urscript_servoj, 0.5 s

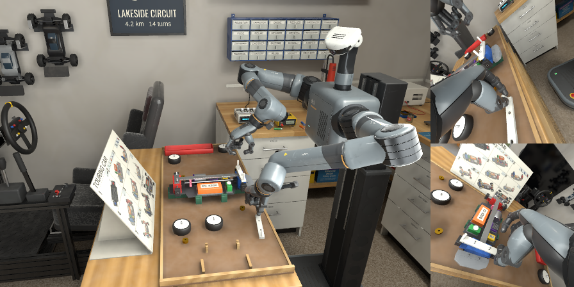R joints 93 46 -85 133 58 -92 116, 451 32 170, 0 -1 -100, 99 -13 0, 16, tips 17 23 107, 26 69 109, 6 44 75, -13 40 67. L joints 63 100 -83 133 116 -35 -50, 415 233 42, 0 0 -100, -23 97 0, 0, tips 17 -36 123, 24 -55 125, 6 -44 67, -13 -41 60. Torso joints 660. Base. Camera 670 1166 737, -10 -91 -41, -99 10 1
servoj([1.6229, 0.7991, -1.4907, 2.3291, 1.0093, -1.6074, 2.0299]) # right
rq_move(212) # right
set_thumb([0.017, 0.023, 0.107]) # right
set_index([0.026, 0.069, 0.109]) # right
set_middle([0.006, 0.044, 0.075]) # right
set_ring([-0.013, 0.040, 0.067]) # right
servoj([1.0923, 1.7499, -1.4440, 2.3175, 2.0272, -0.6145, -0.8720]) # left
rq_move(255) # left
set_thumb([0.017, -0.036, 0.123]) # left
set_index([0.024, -0.055, 0.125]) # left
set_middle([0.006, -0.044, 0.067]) # left
set_ring([-0.013, -0.041, 0.060]) # left
set_torso([0.660])
set_base([0.000, 0.000, 0.0000])

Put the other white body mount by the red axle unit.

servoj([1.6232, 0.7994, -1.4904, 2.3307, 1.0094, -1.6083, 2.0309]) # right
set_thumb([0.017, 0.024, 0.107]) # right
set_ring([-0.013, 0.040, 0.066]) # right
servoj([1.1023, 1.6735, -1.4181, 2.2153, 2.0528, -0.6560, -0.8855]) # left
rq_move(253) # left
set_thumb([0.018, -0.040, 0.122]) # left
set_index([0.024, -0.052, 0.123]) # left
set_base([0.000, 0.000, -0.0002])
